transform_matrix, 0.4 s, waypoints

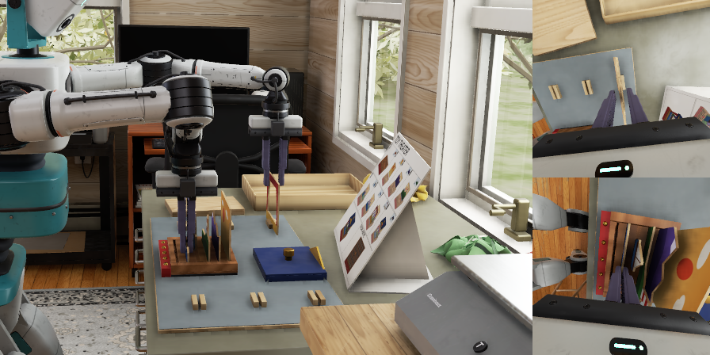R 385 3 50, 0 0 -100, 100 -4 0, 3. L 635 268 130, 0 0 -100, 100 -4 0, 26. Base. Camera 214 -1630 585, 20 95 -22, 98 -20 3
right matrix: 0.039 0.999 0.001 0.385 0.999 -0.039 -0.003 0.003 -0.003 0.001 -1.000 0.050; gripper: 0.003
left matrix: 0.037 0.999 0.003 0.635 0.999 -0.037 0.002 0.268 0.003 0.003 -1.000 0.130; gripper: 0.026
base: 0.000 0.000 0.000

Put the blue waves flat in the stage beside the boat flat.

right matrix: 0.039 0.999 0.000 0.385 0.999 -0.039 -0.002 0.003 -0.002 0.000 -1.000 0.049; gripper: 0.014
left matrix: 0.037 0.999 0.003 0.635 0.999 -0.037 0.002 0.268 0.002 0.003 -1.000 0.130; gripper: 0.000
